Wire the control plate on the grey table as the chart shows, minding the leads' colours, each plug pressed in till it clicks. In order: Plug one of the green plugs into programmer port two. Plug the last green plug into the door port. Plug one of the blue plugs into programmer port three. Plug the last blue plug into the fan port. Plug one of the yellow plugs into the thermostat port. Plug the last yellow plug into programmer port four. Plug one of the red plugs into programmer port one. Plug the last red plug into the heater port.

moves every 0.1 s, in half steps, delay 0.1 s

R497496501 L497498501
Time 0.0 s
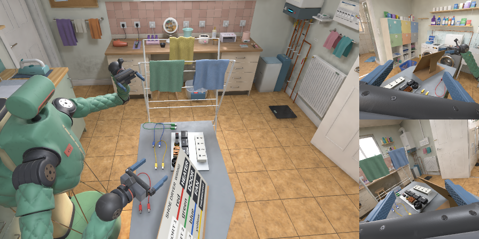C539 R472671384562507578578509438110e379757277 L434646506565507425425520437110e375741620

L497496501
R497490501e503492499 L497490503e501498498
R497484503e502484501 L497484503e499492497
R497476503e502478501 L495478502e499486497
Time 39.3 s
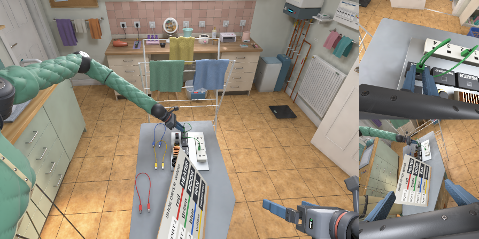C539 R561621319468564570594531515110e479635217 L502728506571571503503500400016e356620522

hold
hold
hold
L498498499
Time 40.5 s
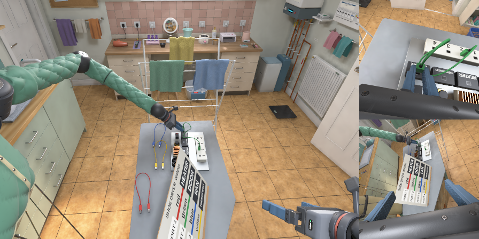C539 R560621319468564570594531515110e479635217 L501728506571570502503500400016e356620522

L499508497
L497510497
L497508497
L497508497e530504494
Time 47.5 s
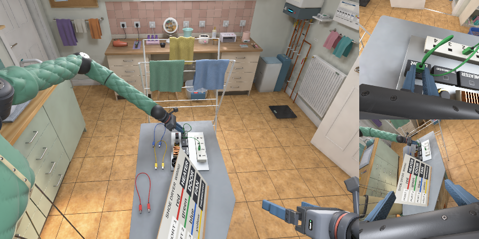C539 R560621319468564570594531515110e479635217 L501731506571570502503500400016e357622521

L497508497
L497508497
hold
hold
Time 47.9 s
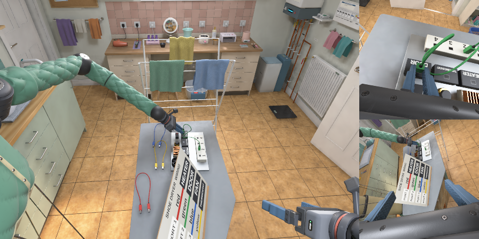C539 R560621318468564570594531515110e479635217 L501732506572570502503500400016e357623521

L499502497
hold
hold
L499502497
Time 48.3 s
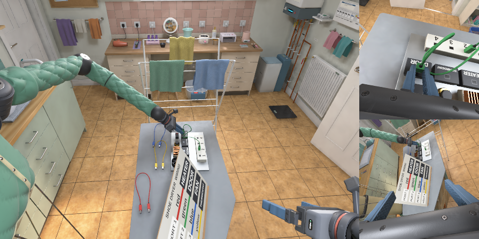C539 R560621319468564570594531515110e479635217 L501733506571570502503500400016e357623521

L499508497
L499510497
L499512497
L499516497
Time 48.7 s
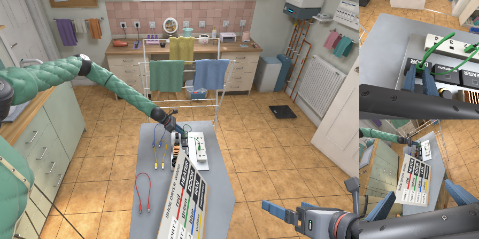C539 R560621318468564570594531515110e479635217 L501733506572570502503500400016e357624521

L499516497
hold
L499508497
hold
hold
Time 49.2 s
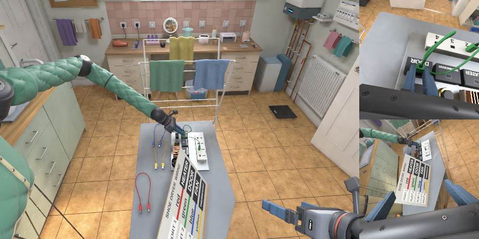C539 R560621319468564570594531515110e479635218 L501735506572570502503500400016e357625520

L499504497
L499500497501500503514
L499498497
L499498497500500500500
hold
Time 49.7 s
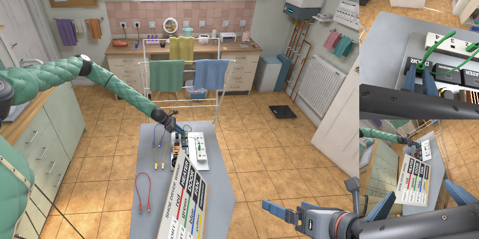C539 R560621319468564570594531515110e479635217 L501735506571570502503500400017e358624521

L495492496
L478478496
L463462496501498503500
L454452497499498513500
